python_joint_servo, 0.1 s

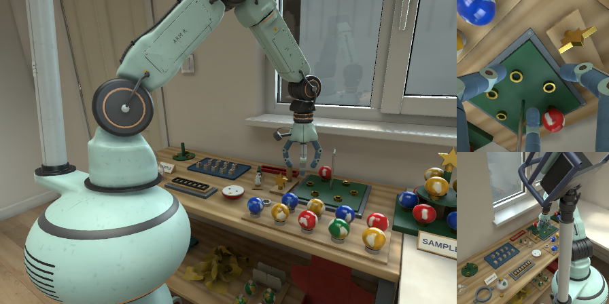R joints 31 34 102 7 36 -58, 416 -264 115, 1 -1 -100, 93 36 1, 68, tips 0 -42 146, 37 21 146, -36 21 146. Torso joints 267. Base. Camera -394 -516 450, 79 52 -32, 54 -84 -4
arm.servo_j([0.541, 0.598, 1.784, 0.127, 0.621, -1.004])
arm.gripper.move(0.068)
arm.move_thumb(0.000, -0.042, 0.146)
arm.move_index(0.037, 0.021, 0.146)
arm.move_middle(-0.036, 0.021, 0.146)
torso.move(0.267)
base.move(0.000, 0.000, 0.000)

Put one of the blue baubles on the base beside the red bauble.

arm.servo_j([0.587, 0.545, 1.942, 0.151, 0.534, -1.121])
arm.gripper.move(0.069)
arm.move_index(0.036, 0.021, 0.146)
arm.move_middle(-0.037, 0.021, 0.146)
